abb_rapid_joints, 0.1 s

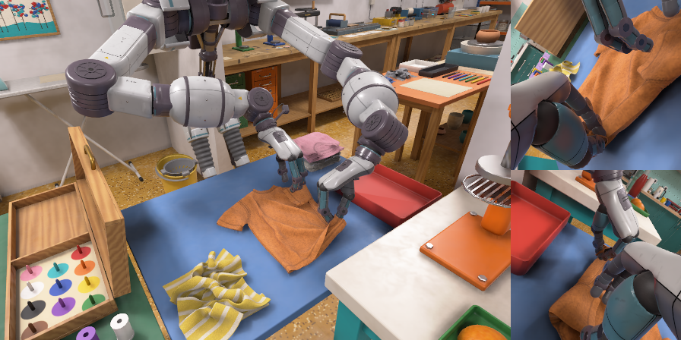R joints 92 46 -96 118 23 -73 92, 681 -107 61, 12 4 -99, 99 -9 11, 45, tips 21 25 153, 30 90 155, 6 90 155. L joints 92 10 -78 47 109 -62 -93, 869 -105 41, 24 -13 -96, 37 93 -4, 0, tips 22 -53 151, 31 -67 153, 6 -66 153. Torso joints 486. Base. Camera 1302 -621 585, -73 46 -51, 55 83 -5
T_ROB_R: MoveAbsJ [92.4,46.1,-96.2,117.8,23.2,-72.8,92.3], vmax, fine, tool0;
T_ROB_R: g_MoveTo 44.5;
T_ROB_R: Set_thumb [21.3,25.2,152.9];
T_ROB_R: Set_index [29.9,90.2,154.5];
T_ROB_R: Set_middle [5.5,90.1,154.6];
T_ROB_L: MoveAbsJ [91.7,9.6,-78.5,46.7,108.6,-61.6,-92.9], vmax, fine, tool0;
T_ROB_L: g_MoveTo 0.0;
T_ROB_L: Set_thumb [22.4,-53.2,150.8];
T_ROB_L: Set_index [30.7,-67.5,153.1];
T_ROB_L: Set_middle [5.8,-65.5,153.1];
Set_torso [485.7];
Set_base [0.0,0.0,0.0];

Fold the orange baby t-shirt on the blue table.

T_ROB_R: MoveAbsJ [92.2,46.1,-96.2,117.6,23.1,-72.6,92.3], vmax, fine, tool0;
T_ROB_R: g_MoveTo 45.2;
T_ROB_R: Set_thumb [21.5,25.3,152.9];
T_ROB_R: Set_index [29.8,90.7,154.5];
T_ROB_L: MoveAbsJ [91.7,9.6,-78.5,46.6,108.7,-61.6,-92.9], vmax, fine, tool0;
T_ROB_L: Set_thumb [25.3,-80.2,137.7];
T_ROB_L: Set_index [28.7,-48.5,144.2];
T_ROB_L: Set_middle [6.4,-57.1,148.3];
Set_base [-0.1,0.0,0.0];
